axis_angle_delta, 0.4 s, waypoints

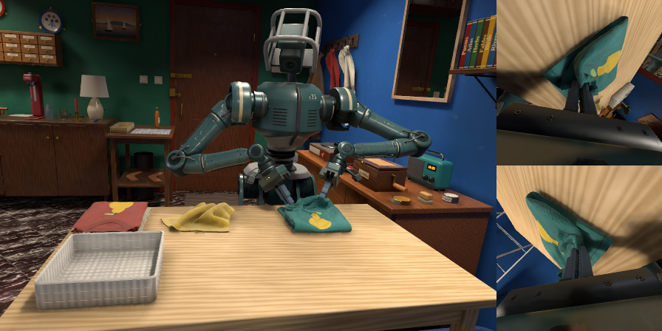R 303 -57 847, 45 49 -74, -66 -38 -65, 3. L 303 63 858, 43 -51 -74, 67 -37 64, 5. Base. Camera 1334 -399 1229, -96 18 -23, 17 98 5

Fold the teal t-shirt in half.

right position: -0.4 -0.2 -0.9; rotation: 0.33 -0.94 0.09 1.5; gripper: 0.0
left position: -0.1 0.7 -0.9; rotation: 0.10 -0.99 0.11 2.0; gripper: 0.7
base: 0.0 0.0 0.0
